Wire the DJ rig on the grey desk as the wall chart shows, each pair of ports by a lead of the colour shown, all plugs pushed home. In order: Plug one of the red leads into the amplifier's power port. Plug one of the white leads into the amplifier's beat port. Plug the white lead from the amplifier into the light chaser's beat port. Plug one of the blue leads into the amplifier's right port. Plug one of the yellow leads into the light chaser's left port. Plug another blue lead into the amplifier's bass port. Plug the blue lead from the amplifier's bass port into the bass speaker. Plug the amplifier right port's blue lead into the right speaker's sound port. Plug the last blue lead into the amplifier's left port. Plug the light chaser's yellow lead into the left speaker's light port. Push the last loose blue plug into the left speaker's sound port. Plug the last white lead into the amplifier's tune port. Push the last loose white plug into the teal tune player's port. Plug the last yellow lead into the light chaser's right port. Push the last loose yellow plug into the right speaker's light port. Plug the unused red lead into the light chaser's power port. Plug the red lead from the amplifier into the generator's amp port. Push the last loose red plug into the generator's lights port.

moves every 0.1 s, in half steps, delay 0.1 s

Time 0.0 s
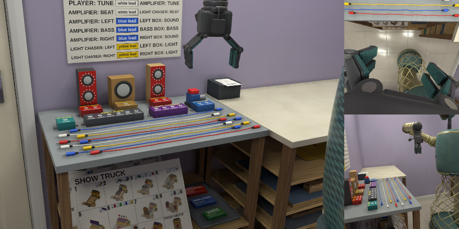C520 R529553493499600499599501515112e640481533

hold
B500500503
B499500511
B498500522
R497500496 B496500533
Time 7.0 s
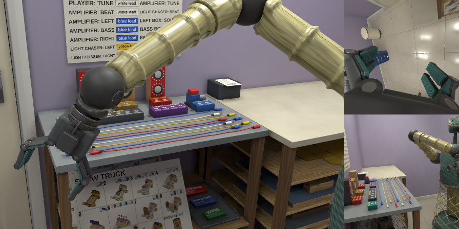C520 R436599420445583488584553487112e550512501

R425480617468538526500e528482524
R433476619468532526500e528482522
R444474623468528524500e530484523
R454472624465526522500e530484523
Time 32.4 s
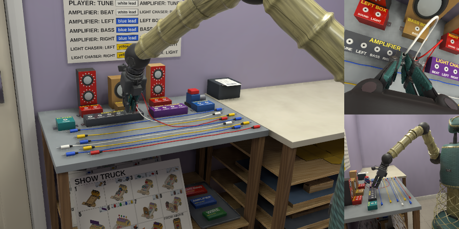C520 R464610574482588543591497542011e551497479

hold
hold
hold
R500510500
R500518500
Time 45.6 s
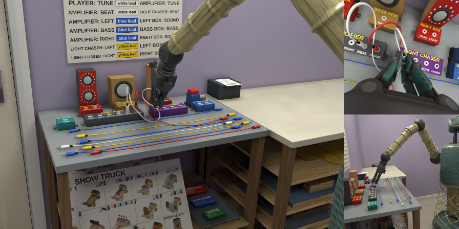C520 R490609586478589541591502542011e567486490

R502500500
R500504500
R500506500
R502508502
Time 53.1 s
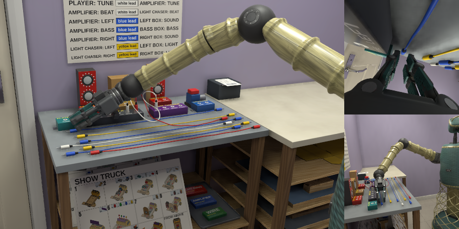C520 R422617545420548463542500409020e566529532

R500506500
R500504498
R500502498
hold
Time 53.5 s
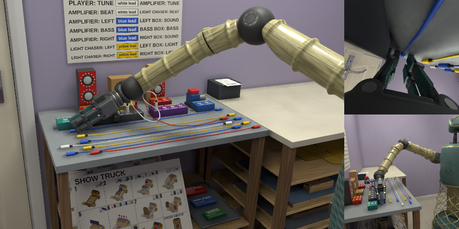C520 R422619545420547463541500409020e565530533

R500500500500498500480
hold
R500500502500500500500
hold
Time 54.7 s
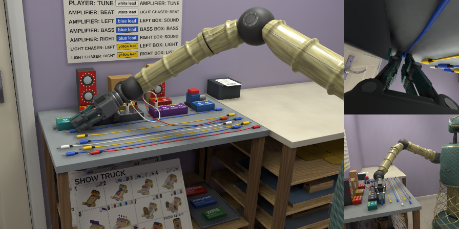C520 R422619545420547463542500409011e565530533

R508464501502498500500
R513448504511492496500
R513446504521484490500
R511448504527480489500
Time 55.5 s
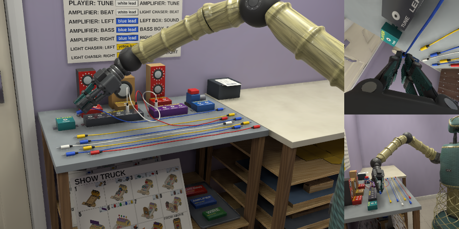C520 R427601548433564463560517422011e563515521

R513456506529478489500
R513458506528478487500
R511458504528478487500
R513458504529478489500
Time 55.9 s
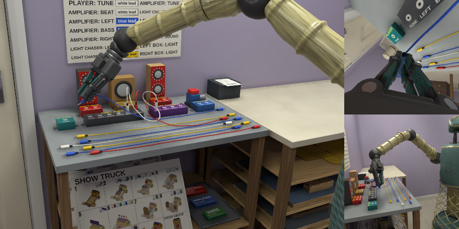C520 R430592550445577468574527438011e560509512

R515458504529478489500
R517460507531478489500
R520466509531478489500
R524474510528478487500
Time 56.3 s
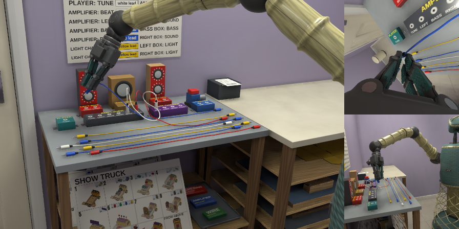C520 R433583551456587478585533458011e558504504

R529482513528480487500
R533492517529478489500
R535496516529478489500
R535498516528480487500
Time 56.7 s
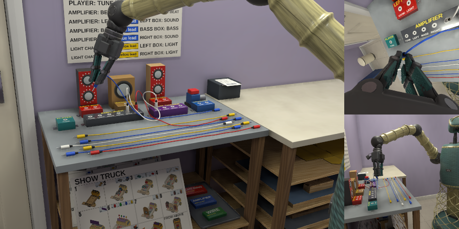C520 R440580555465593491592532480011e558499497

R535500516528480487500
R535500516531478489500
R538502518531478489500
R538502520529478489500
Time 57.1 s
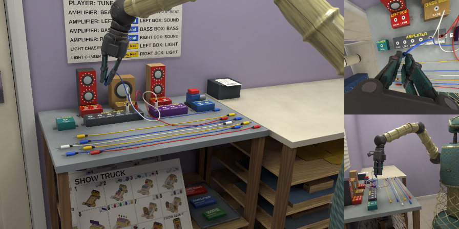C520 R448580559473596506596527502011e559494491

R536508518528480487500
R528518520528480487500
R520526519529478489500
R511536518529478489500
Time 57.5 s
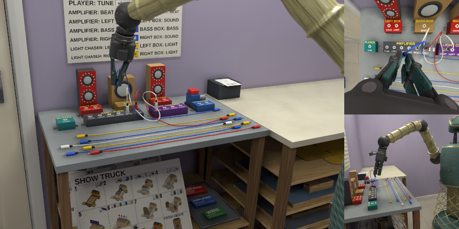C520 R455583563479595523596516522011e560490484

R505542517531480489500
R500546514529480489500
R498548514525482490500
R499544516515490493500
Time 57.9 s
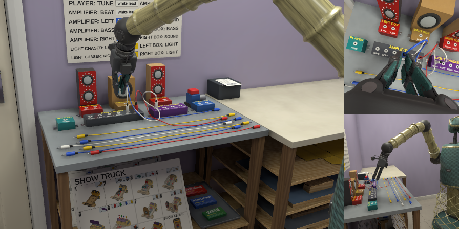C520 R456592567481590539592502539011e555492477

R496536515508496499500
R497520507
R500506500
hold
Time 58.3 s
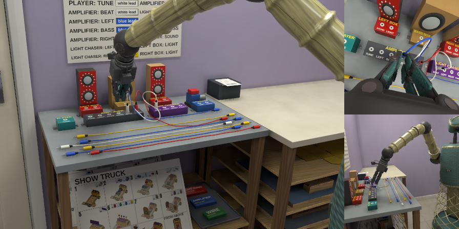C520 R455599570481588543591498542011e551496475

hold
hold
hold
R500498502
R503498504
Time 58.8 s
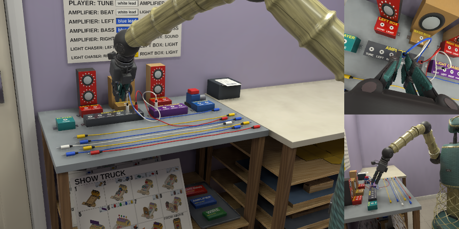C520 R455599569481588543591498542011e551496475

hold
hold
hold
R500516500
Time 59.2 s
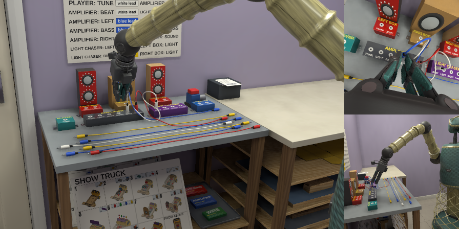C520 R456598570481588543591498542011e551496476

R500534502
R500540502
R502536502500500498500
R500528498
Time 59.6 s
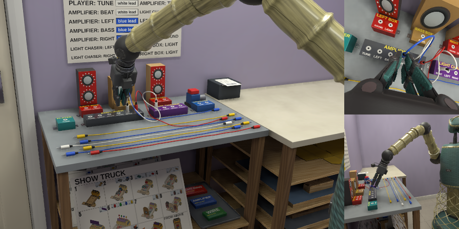C520 R456604570481588543591498542011e549498476

R498520498
R500516498
R502512500
R502510500
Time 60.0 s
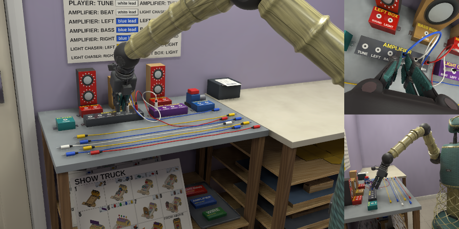C520 R456609570482588543591498542011e547501477

R500508500
hold
hold
hold
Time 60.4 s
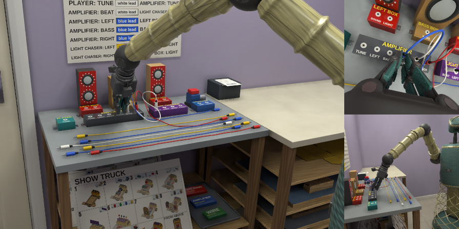C520 R456611570482588544591498542011e547501477

hold
R500510498
R500520498
R500526498
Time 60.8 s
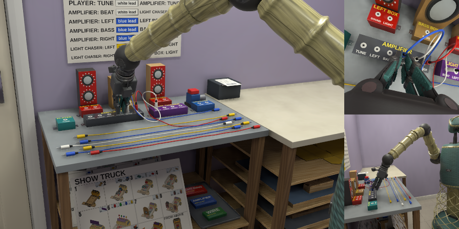C520 R456611570482588544591498542011e546501477

R500526500
R500524500
R498518500
R500506498
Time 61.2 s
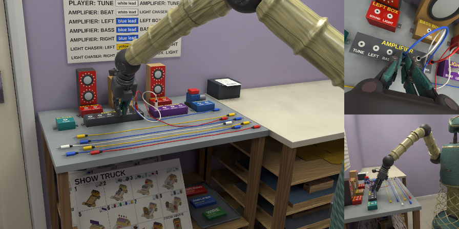C520 R456613570481587545591498542011e545502476

R500498498
R500496498
hold
hold
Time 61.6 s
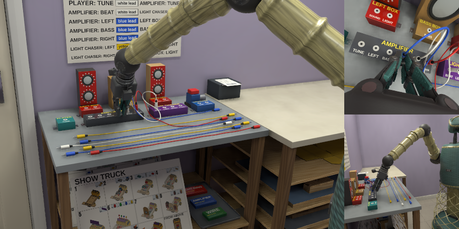C520 R456613570482588543591498542011e546502477

R500496498500500500513
hold
hold
hold
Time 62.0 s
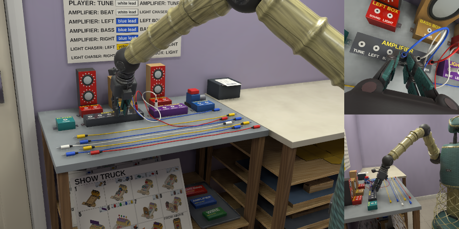C520 R456613570482588543591498542024e546502477

R501490496
R508472488
R512448476500498498500
R515432467499494492500
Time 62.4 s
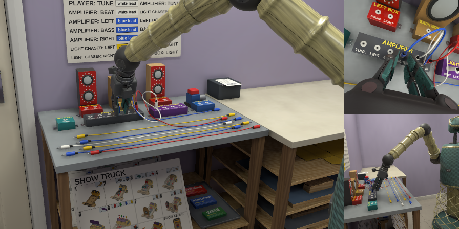C520 R456610569482588543591498542024e547500476

R518424464495488485500
R519424466490484477500
R528430477487482472510
R543440489489480469500
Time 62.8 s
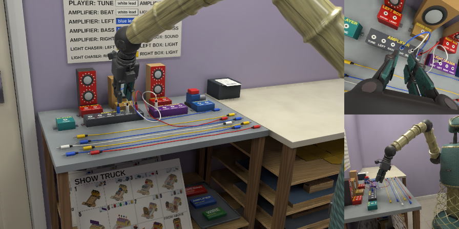C520 R460594562488591539586490550024e554491473

R557454502489478469500
R569470514487478470500
R575486524487478470500
R576494527489480469500
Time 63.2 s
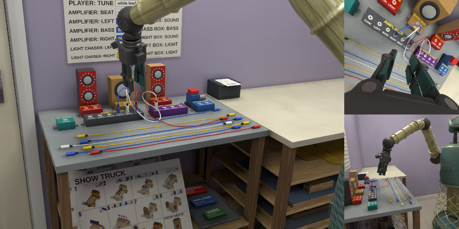C520 R472584561502595530573478564034e562486478

R575498526489480469500
R575498526489480469500
R578500527489480469500
R578500527489480469500
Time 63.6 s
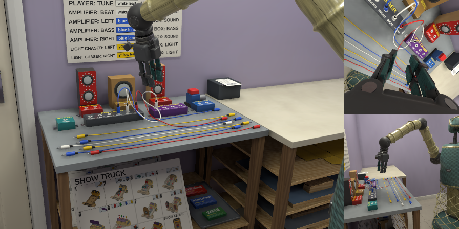C520 R488583567519595524556469577034e567484485

R576500527489480469500
R573498526489478469500
R573500526489478469500
R573500526489480469500
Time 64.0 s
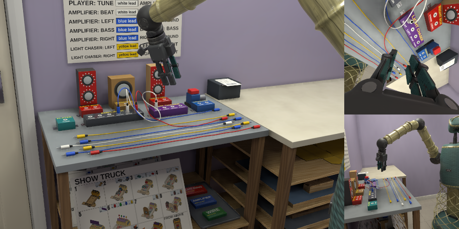C520 R504582573535591521535466587034e571484491

R572500526489480469500
R572500526489478469500
R569502525489478469500
R569502523489480469500e509504517
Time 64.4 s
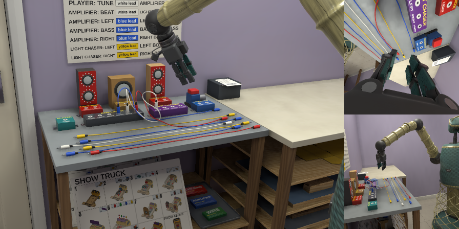C520 R519582579551584521513469594034e573484494

R569502525489480469500e509504517
R570504527489478469500e506502511
R567514523489478469500e500506510
R558530520491478469500e492514512
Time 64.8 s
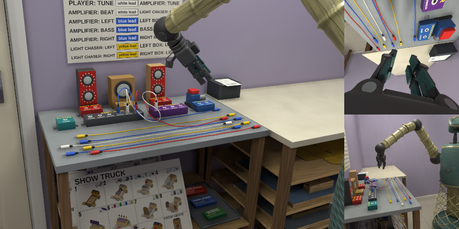C520 R534583584564573523492476597034e575484497

R550546520491480469500e482524513
R544556519489480471500
R541560515489480471500
R539562514489478471500
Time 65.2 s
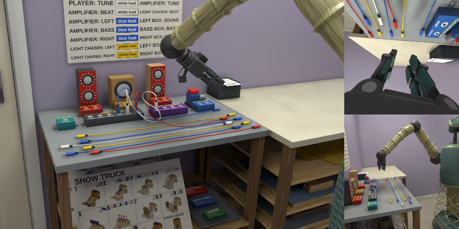C520 R546592589574560529472488595034e572488501

R533562513492482477500
R528558509495488485500
R523548506497494492500
R519536503499496496500
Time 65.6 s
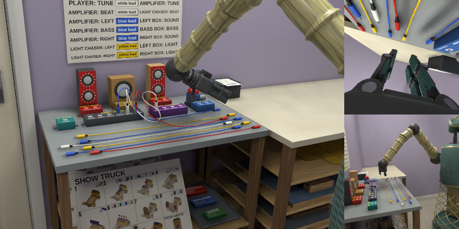C520 R553605592580549536459500591034e566496503

R513522502
R504510501
hold
hold
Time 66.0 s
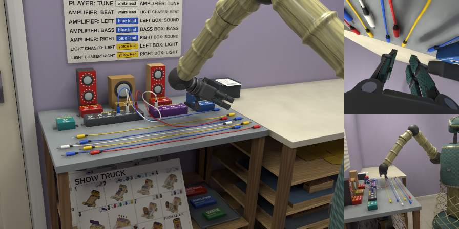C520 R556611593580547537458501591034e564498505

R500498498
hold
hold
R500498498
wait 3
R511512502500500500486e506504513
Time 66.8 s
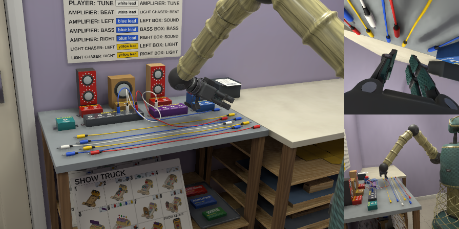C520 R556610592580548537458501591034e564498504

R521526506e507508519
R526530508e503510516
R521526504e500508510
R510518500e497508507
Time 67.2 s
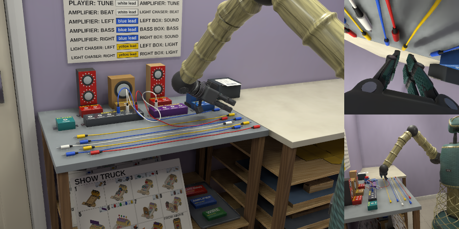C520 R560615594580547537458501591020e565499507

R504514499e497508505
R500512500e496506503
R502510500e499504504
R502506500e498504502
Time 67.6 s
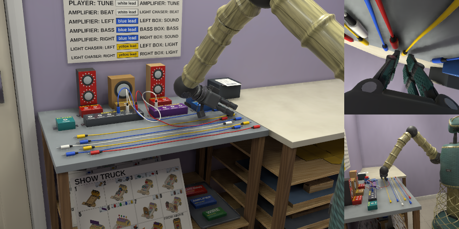C520 R561619594580547537458501591020e564501509

R500504500e498504500
hold
R498500498
R498500498500500500480
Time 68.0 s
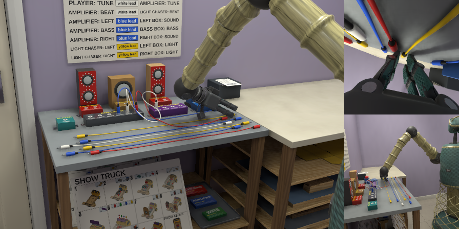C520 R562620594580547537458501591020e564502509

hold
hold
hold
hold
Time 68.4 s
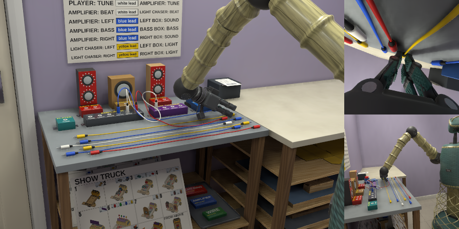C520 R561620594580547537458501591010e564502509

hold
R495482497500500502500
R491462495501502504500
R486444492504508510500
R483436493507514519500
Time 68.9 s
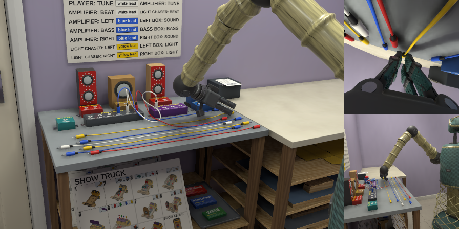C520 R560616594579549537458500591010e565499507

R479436497508520525500
R482440499509522527500
R482446499511522529500e544462498
R479444497511522529500
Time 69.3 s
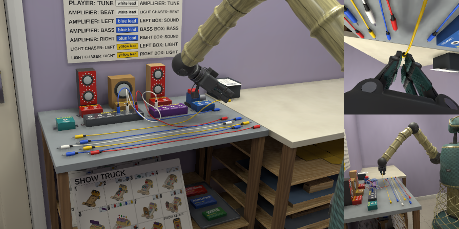C520 R556603593575560529471489595010e573491505

R479444497511522529500
R479444497511522529500
R480446499511522529500
R479448497509522529500
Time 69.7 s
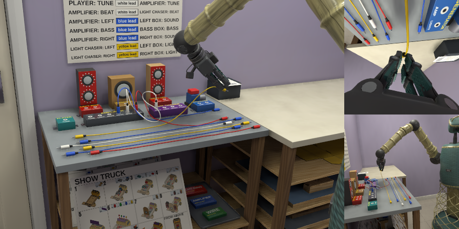C520 R551591592565573523491476597010e582483503

R473456497509522529500
R463462496511522529500
R454476494511522529500
R450488492511522529500
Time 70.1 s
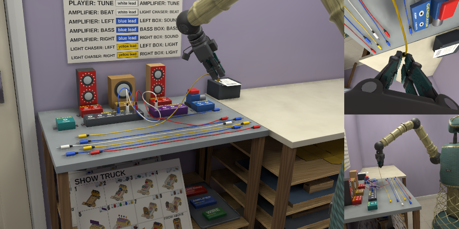C520 R545581592551584519514470594010e588477501

R450496492511522529500
R450500492511520529500e510494498
R450500492511520531500
R448500491511522531500
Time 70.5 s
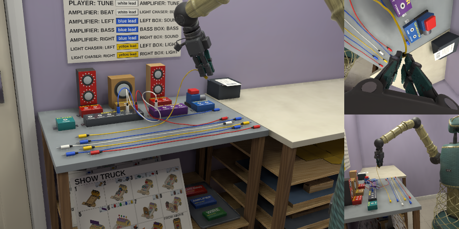C520 R534580590536591519536467587010e590476500

R447498489511522529500
R447500489511520529500
R450500490511520531500
R450500492511522531500
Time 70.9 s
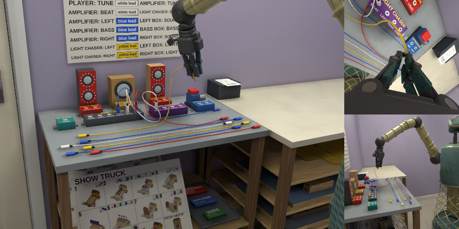C520 R523580588519595523556470577010e589475497

R448502493511522531500
R446504491511520531500
R450510492511520529500
R453518498511520529500
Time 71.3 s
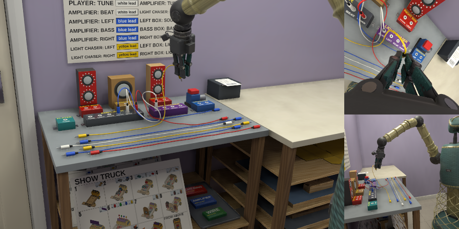C520 R511580586502596529574479564010e588473493

R463534506511522531500
R473546511511522529500
R478552514509518527500
R482554515508514523500
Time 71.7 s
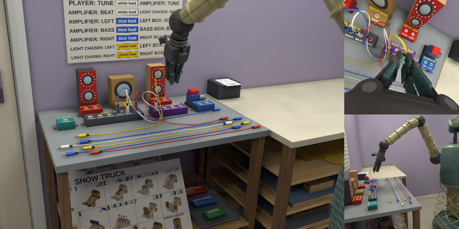C520 R503587587487592537587492549010e582475489

R486550515506508513500
R488540512
R493520505
R498506502500500500500
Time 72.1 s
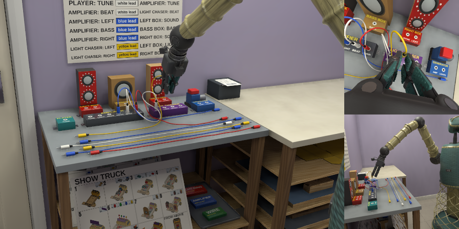C520 R499598590481589542590500543010e577479491

R502498500
hold
hold
hold
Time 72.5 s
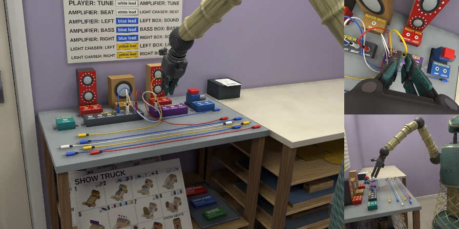C520 R499598591481589542591500542010e576480491

R500516498
R499534496
R500542498
R500538498
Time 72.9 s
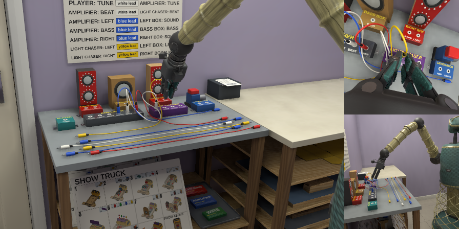C520 R499603590481589542591500543010e575481492

R500528498
R500520498
R500516500
R500512500
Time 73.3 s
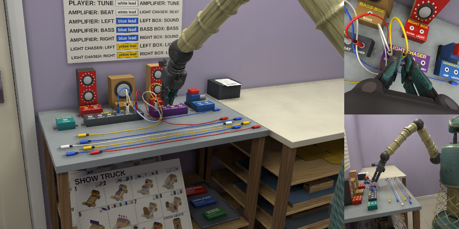C520 R499609590481589542591500542010e572484493

R500508498
R500506498
R500506498
hold
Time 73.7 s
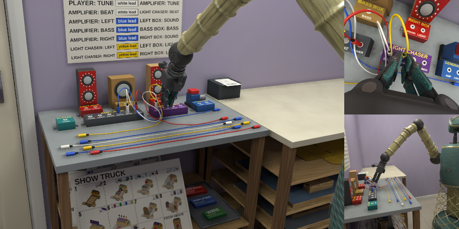C520 R499611590481589542591500542010e571485493

hold
hold
R500510500
R500518500
R500524498
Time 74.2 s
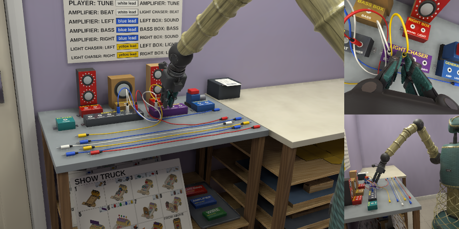C520 R499611590481588543591500542010e570485493

R500526498
hold
hold
R500506500
